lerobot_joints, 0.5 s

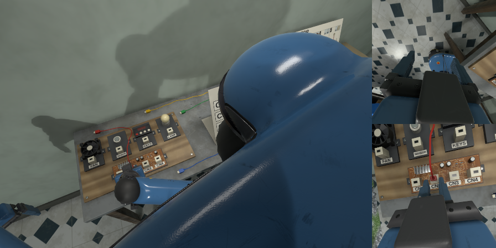R joints -42 -12 122 -32 -93 61, 397 -87 74, 52 -24 -82, -43 -90 -1, 25. L joints 9 19 95 0 -114 -9, 531 287 91, 0 0 -100, 0 -100 0, 94. Torso joints 686. Base. Head -49 58. Camera 76 -52 798, 35 -40 -84, -75 -66 0
{"right_j1.pos": -42.2, "right_j2.pos": -12.4, "right_j3.pos": 121.6, "right_j4.pos": -31.8, "right_j5.pos": -93.3, "right_j6.pos": 61.2, "right_grip.pos": 27, "left_j1.pos": 9.0, "left_j2.pos": 18.7, "left_j3.pos": 95.5, "left_j4.pos": 0.0, "left_j5.pos": -114.1, "left_j6.pos": -9.0, "left_grip.pos": 100, "t1.pos": 685.9, "forward.pos": 0.0, "left.pos": 0.0, "turn_left.pos": 0.0, "pan.pos": -48.9, "tilt.pos": 57.5}

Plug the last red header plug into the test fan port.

{"right_j1.pos": -40.0, "right_j2.pos": -7.5, "right_j3.pos": 130.2, "right_j4.pos": -28.5, "right_j5.pos": -105.2, "right_j6.pos": 59.2, "right_grip.pos": 27, "left_j1.pos": 9.0, "left_j2.pos": 18.8, "left_j3.pos": 95.2, "left_j4.pos": 0.0, "left_j5.pos": -114.1, "left_j6.pos": -9.0, "left_grip.pos": 100, "t1.pos": 685.9, "forward.pos": -0.1, "left.pos": 0.0, "turn_left.pos": 0.0, "pan.pos": -48.9, "tilt.pos": 57.5}
